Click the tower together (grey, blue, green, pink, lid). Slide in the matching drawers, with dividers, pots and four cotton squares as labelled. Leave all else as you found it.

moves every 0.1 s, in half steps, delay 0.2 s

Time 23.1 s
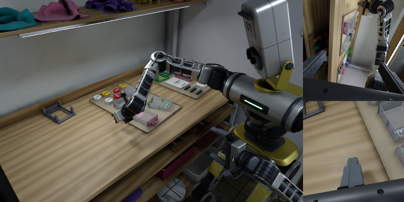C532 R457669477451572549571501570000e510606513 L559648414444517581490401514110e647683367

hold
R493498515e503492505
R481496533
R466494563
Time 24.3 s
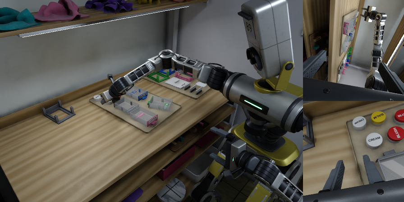C532 R435665518451572548569500572040e520609530 L559648414444517581490401514110e647683367

R439488612500498500500
R448490596498496501500
R459492573
R474494543
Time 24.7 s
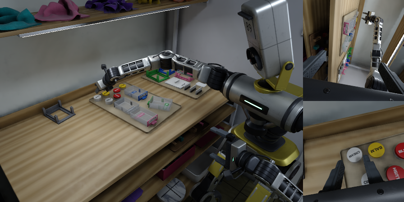C532 R422663545449572547568500574040e520611530 L559648414444517581490401514110e647683367

R484496516
hold
R499500498
hold
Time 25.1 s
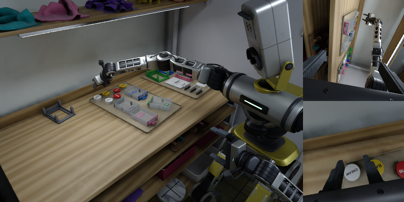C532 R418662551449572546567500574040e518611527 L559648414444517581490401514110e647683367

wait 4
R499502498
hold
hold
hold
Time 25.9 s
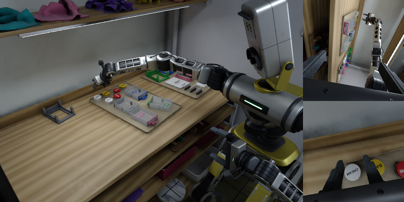C532 R418662551449572547567500574040e518611527 L559648414444517581490401514110e647683367

B500500505
B500500519
R499500498 B500500537
R498498494 B500500549
B500500550
